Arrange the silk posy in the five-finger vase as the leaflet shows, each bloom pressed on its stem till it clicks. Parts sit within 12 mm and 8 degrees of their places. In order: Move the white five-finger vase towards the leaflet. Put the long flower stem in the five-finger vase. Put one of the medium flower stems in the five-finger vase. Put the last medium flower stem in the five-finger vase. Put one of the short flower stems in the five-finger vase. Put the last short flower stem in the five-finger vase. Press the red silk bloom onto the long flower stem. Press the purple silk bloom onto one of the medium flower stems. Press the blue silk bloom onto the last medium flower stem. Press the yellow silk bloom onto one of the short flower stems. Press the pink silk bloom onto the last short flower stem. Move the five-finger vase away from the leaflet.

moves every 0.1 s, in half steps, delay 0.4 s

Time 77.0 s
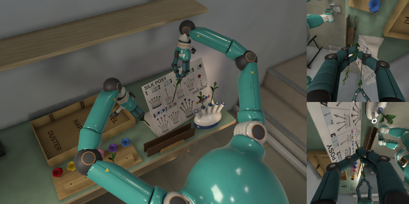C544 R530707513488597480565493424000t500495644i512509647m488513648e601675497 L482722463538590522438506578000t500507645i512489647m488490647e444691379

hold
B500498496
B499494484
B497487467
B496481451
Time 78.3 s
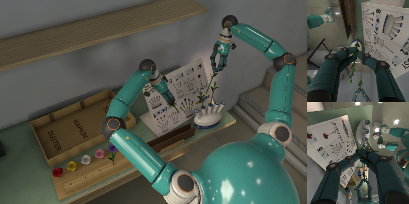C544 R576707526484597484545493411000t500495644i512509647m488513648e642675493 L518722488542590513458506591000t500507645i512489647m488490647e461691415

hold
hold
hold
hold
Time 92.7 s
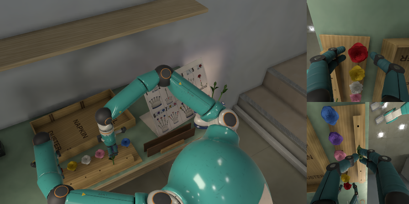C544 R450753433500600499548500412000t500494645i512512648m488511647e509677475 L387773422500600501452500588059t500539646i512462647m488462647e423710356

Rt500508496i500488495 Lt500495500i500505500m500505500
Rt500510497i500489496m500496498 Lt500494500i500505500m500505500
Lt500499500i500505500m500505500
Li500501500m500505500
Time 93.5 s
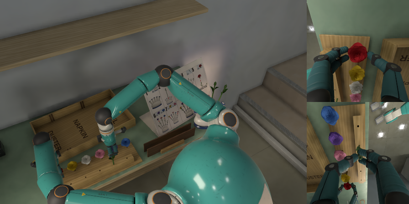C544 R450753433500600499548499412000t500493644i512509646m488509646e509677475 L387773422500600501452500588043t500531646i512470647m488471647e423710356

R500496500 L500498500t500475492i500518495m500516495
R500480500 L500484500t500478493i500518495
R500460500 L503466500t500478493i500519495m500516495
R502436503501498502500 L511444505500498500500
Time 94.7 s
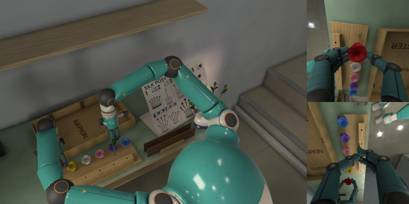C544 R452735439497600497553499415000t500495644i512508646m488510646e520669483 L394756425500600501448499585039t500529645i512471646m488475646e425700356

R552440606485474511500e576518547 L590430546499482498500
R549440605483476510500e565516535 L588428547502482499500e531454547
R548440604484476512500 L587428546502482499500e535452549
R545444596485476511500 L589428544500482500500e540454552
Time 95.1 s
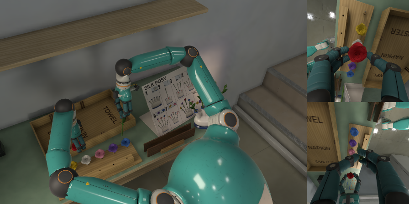C544 R465719464489598482569494428000t500495644i512508646m488510646e540671502 L416739436500600501435499576039t500529645i512471646m488475646e428692363

R541452584489480508500 L589430544499484498500e545456556
R528466563492486506500 L587430546499484498500
R518476539495490504500 L586430544500482500500
R508488519498494501500 L579436541502484499500
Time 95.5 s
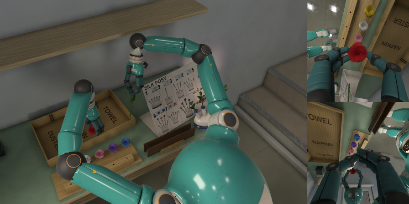C544 R475706487485593468582493443000t500495644i512507646m488510646e555675510 L436723446500600501425499567039t500529645i512471646m488475646e434683373

L567444535502486499500
R499500498500500500500 L549460524500490500500
L533474515500494500500
L516488508
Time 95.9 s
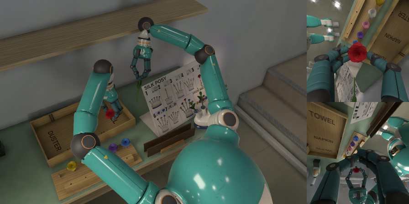C544 R482697501484590459588494453000t500495644i512507646m488510646e558677512 L455708456500600500417500556039t500529645i512471646m488475646e446673385

hold
L498500501
hold
B500499499
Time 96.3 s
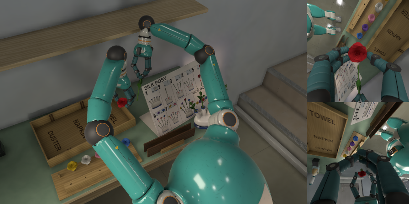C544 R483697501485590459589494454000t500495644i512507646m488510646e558677512 L466699461500600500413500550039t500529645i512471646m488475646e455668392

B499498493
B497494483
R501500502 B495490470
B493486458
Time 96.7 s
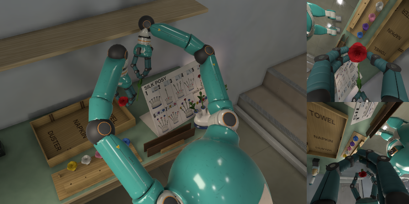C544 R482697501485590459589494454000t500495644i512507646m488510646e558677512 L467698462500600500413500549039t500529645i512471646m488475646e456668393

B491482448
B490479440
R503500500 B489477432
B488476427
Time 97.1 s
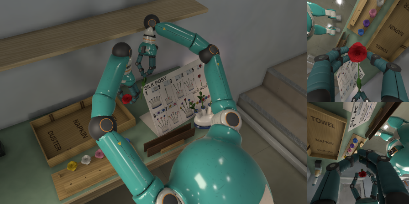C544 R490697505483590460586494450000t500495644i512507646m488510646e566677513 L473698467500600500416500554039t500529645i512471646m488475646e458668399

B487475424
B486474423
B486475424
B487476427
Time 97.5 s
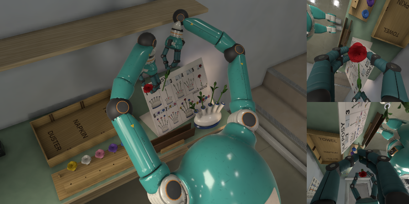C544 R522697520476590463576494435000t500495644i512507646m488510646e598677514 L498698485500600500426500568039t500529645i512471646m488475646e471668420

B489477432
B490480439
B492483448
B493486459
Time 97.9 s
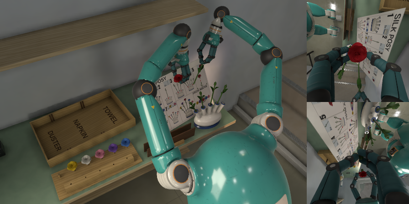C544 R565697529468590470559494420000t500495644i512507646m488510646e638677505 L534698500500600500444500583039t500529645i512471646m488475646e493668443

B495490470
B497494482
hold
hold
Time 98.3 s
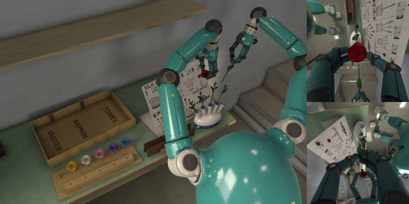C544 R598697529463590476545494411000t500495644i512507646m488510646e668677492 L563698506500600500459500591039t500529645i512471646m488475646e515668458

R495518497 L498504508493500502500 B500500500
R494540492502502500500 L502510511488500505500
R495570488501502502500 L504520507490500506500
R490590483503502505500 L501526502495500503500
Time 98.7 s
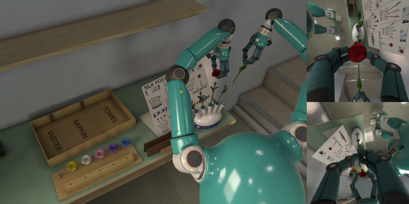C544 R613697527461590479537494407000t500495644i512507646m488510646e677677487 L576698507500600500466500594039t500529645i512471646m488475646e522668462

R484598482503502505500 L498518501
R484592482503502503500
R487568485501502502500e520516495
R492544492e509506496
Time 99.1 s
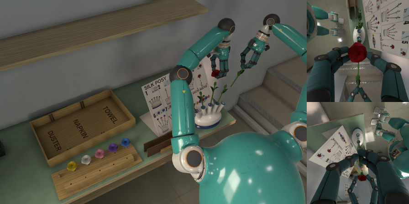C544 R612705526461590480537495407000t500495644i512507646m488510646e682680486 L576700508497600494466504594039t500529645i512471646m488475646e526670464

R495520497
hold
hold
hold
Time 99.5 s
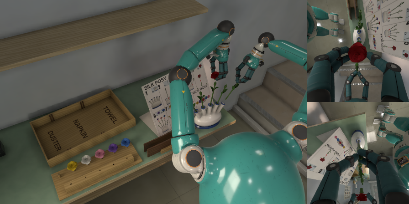C544 R608724522458589482535498406000t500495644i512507646m488510646e689686485 L576703509497600494466505594039t500529645i512471646m488475646e526671465

R496510499498500501500
R494518499495498503500
R490524498497498503500 L500502500
R489524495
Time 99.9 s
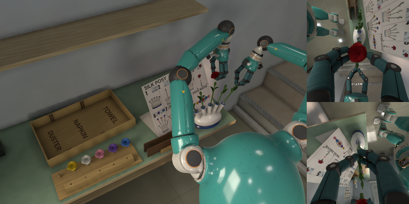C544 R608727522458589482535498406000t500495644i512507646m488510646e689687485 L576703509497600494466505594039t500529645i512471646m488475646e526671465

R487530493
R485536494
R483536496
R485530494
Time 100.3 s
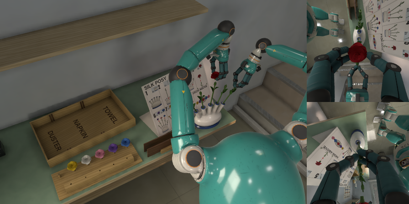C544 R607730521457588480536497407000t500495644i512507646m488510646e689688486 L576703509497600494466505594039t500529645i512471646m488475646e526671465

R493518496
hold
R500500500
hold
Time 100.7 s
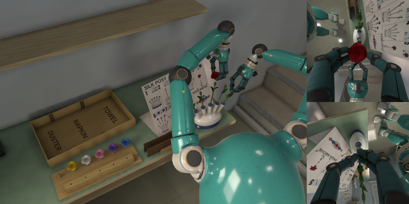C544 R603738520456588480536497407000t500495644i512507646m488510646e689690487 L576703509497600494466505594039t500529645i512471646m488475646e526671465

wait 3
R498502500
hold
hold
Rt500499500i500502501m500500501
R500500500t500499500i500501500m500500501
Rm500501500
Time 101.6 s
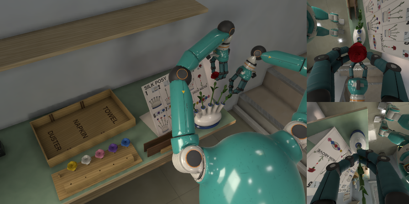C544 R602739520456588480536497407000t500495644i512507646m488510646e688691487 L576703509497600494466505594039t500529645i512471646m488475646e526671465

Rt500499500i500501500m500502499
Rt500497500i500503500m500503499
Rt500496500i500504500m500505500
Rt500486501i500514500m500513500
Rt500487501i500516501m500515500
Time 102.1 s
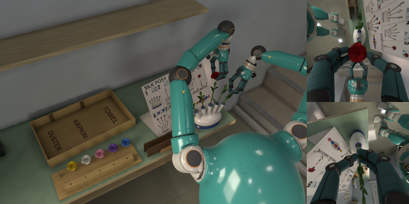C544 R602739520456588480536497407000t500493644i512508646m488511647e688691487 L576703509497600494466505594039t500529645i512471646m488475646e526671465

Rt500489501i500517501m500514500
Ri500506500m500503500
Ri500499500m500497500
hold
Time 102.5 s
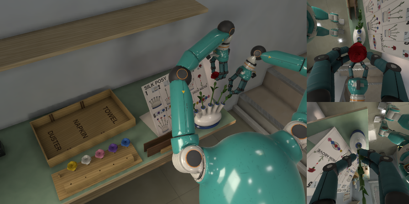C544 R602739520456588480536497407014t500485645i512515646m488518646e688691487 L576703509497600494466505594039t500529645i512471646m488475646e526671465

hold
R502498500
hold
hold
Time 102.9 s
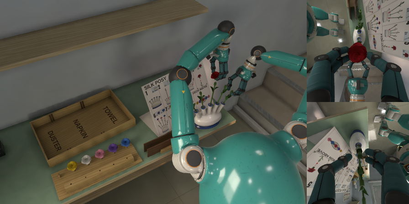C544 R602739520456588480536497407030t500477645i512525646m488525646e688691487 L576703509497600494466505594039t500529645i512471646m488475646e526671465

hold
E491500
E467500
E435500
E411500
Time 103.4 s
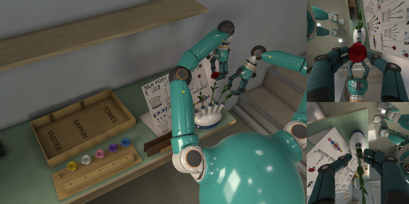C544 R602739520456588480536497407028t500477645i512522646m488522646e688691487 L576703509497600494466505594039t500529645i512471646m488475646e526671465

E405500
E423500
E453500
hold
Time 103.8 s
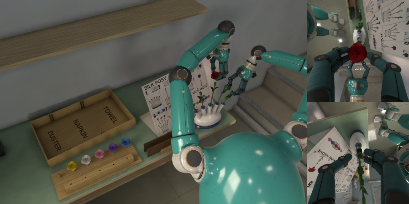C544 R602739520456588480536497407028t500477645i512522646m488522646e688691487 L576703509497600494466505594039t500529645i512471646m488475646e526671465

hold
hold
hold
hold
